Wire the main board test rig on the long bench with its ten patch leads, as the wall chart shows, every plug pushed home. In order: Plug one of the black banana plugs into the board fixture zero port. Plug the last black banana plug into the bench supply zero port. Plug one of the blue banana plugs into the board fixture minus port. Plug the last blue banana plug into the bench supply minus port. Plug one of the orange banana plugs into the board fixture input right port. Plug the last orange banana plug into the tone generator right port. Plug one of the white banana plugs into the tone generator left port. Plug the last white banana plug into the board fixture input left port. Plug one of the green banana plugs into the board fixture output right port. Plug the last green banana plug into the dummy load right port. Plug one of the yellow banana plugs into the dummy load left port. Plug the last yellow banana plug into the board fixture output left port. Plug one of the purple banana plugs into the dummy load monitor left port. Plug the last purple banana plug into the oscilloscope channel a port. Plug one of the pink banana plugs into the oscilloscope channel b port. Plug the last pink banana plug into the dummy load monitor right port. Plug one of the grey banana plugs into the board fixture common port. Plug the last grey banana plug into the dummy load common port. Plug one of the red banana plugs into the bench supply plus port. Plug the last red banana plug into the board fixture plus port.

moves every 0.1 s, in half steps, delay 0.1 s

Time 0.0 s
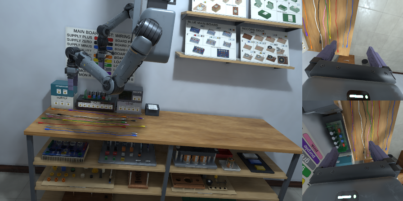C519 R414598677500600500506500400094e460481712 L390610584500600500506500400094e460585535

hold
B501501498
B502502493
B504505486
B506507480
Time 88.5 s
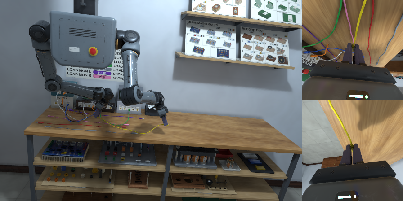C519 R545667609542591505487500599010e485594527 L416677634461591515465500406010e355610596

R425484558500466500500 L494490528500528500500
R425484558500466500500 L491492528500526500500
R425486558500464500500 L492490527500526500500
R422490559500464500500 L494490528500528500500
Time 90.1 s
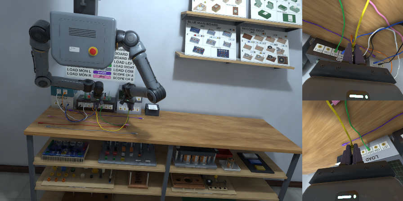C519 R478667660515591540406500534010e520599563 L410670658485591539407500463010e336606602

R423524554500466500500 L493490525500528500500
R426526554500466500500 L493492525500528500500
R437532553500468503500 L494498528500524500500
R454534550500472503500 L497504530500520500500e494494511
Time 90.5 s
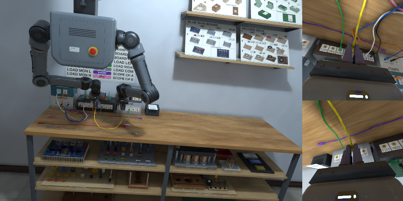C519 R461673673504591542400501508010e511606575 L408668663493591541401500483010e332605602

R476532545500480500500 L500508530500516500500
R490528535500486500500 L499510527500510500500
R498518519 L500506513
hold
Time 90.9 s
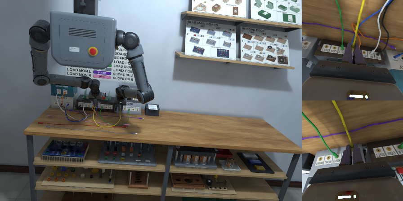C519 R457679682498591542400500494010e504609583 L408670669497591542400500493010e332604604

R501500498500500500500
hold
hold
R500498507
R498496516
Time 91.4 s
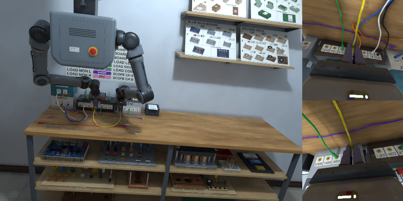C519 R457680682498591542400500494010e503609583 L408670669497591542400500493010e332604604

R497496520
R498498519
R499500514
R498498516 L500500500500502500500
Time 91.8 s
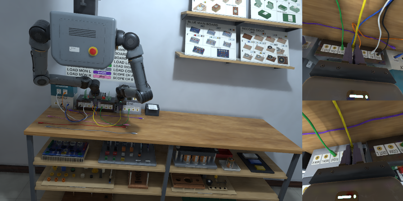C519 R456679685498591542400500494010e502609586 L408670669497591542400500493010e332604604

R499498514 L500500503
hold
hold
hold
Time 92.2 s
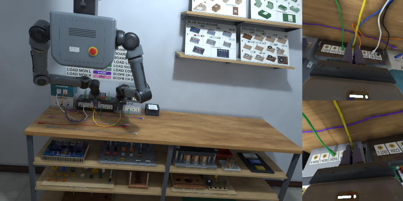C519 R456679687498591541400500494010e500610587 L408670669497591542400500494010e332604604

R499496514504500501500
R498494526
R499492534504500501500
R498490539507500500500
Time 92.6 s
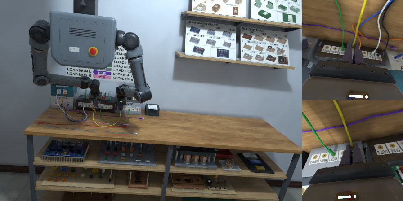C519 R456680688498591541400500494010e500610588 L408670668497591542400500494010e332604604

R499492524
R499494514506500502500
R501496506503500502500
R500498497502500501500
